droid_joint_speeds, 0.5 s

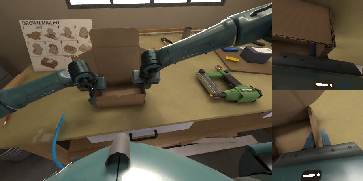R joints 116 26 -123 112 -104 59 -88, 488 -91 54, 43 1 -90, -3 -100 -2, 26. L joints 68 39 -73 111 -129 88 -116, 507 137 24, 44 -1 -90, 4 100 1, 9. Torso joints 286. Base. Head -7 46. Camera 109 -10 416, 69 -8 -72, -12 -99 0

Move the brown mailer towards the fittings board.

[0.32, 0.27, 0.16, 0.40, 0.29, 0.24, 0.07, 0.66, 0.01, 0.00, 0.00, 0.01, 0.01, 0.01, 0.01, 1.00, 0.000, 0.000, 0.000, 0.000, 0.00, 0.00]
